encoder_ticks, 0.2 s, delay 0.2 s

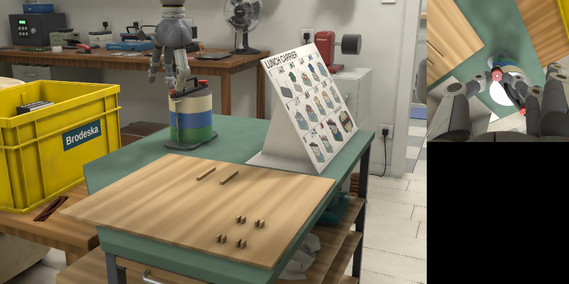R joints 6 56 12 60 -33 75 19, 783 -5 182, 3 -2 -100, 82 -57 4, 20, tips 0 -24 175, 30 107 171, 0 19 177, -30 95 176. Torso joints 758. Base. Camera 59 1044 415, 48 -83 -30, -87 -50 -2
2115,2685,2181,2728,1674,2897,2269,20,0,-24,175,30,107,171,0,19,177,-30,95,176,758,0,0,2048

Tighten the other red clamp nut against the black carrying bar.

2170,2686,2274,2753,1611,2877,1831,27,0,-29,175,30,103,173,0,22,177,-30,97,175,758,0,0,2048
